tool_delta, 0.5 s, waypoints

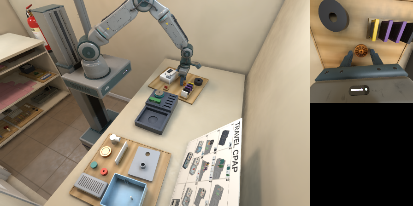R 182 644 849, 0 100 0, -42 0 -91, 54. Base. Camera 679, -2 71 70, 100 2 0

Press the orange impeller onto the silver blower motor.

R501501512500500500485 B500500500
